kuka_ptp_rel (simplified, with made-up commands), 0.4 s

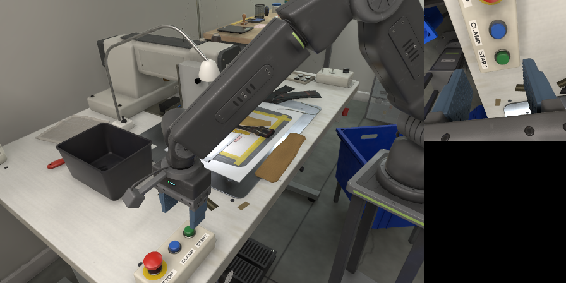R joints -61 36 95 0 45 140, 275 399 921, 4 6 -100, 98 21 5, 60. Camera -84 625 1341, 64 -55 -53, -68 -73 -5

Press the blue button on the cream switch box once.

END
